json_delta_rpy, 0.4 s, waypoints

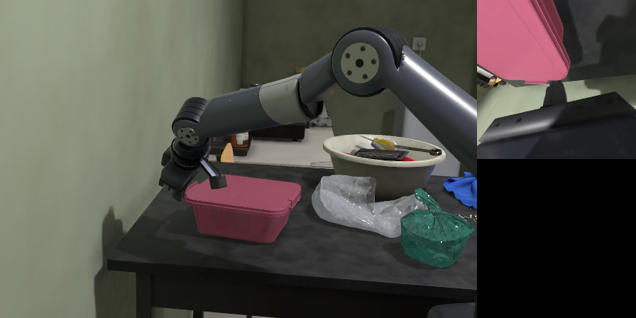R 468 615 823, 56 24 -79, -80 39 -46, 0. Camera -689 404 1206, 96 8 -25, 9 -100 4

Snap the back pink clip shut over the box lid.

{"arm": {"position": {"x": 13.3, "y": 3.1, "z": -13.9}}}
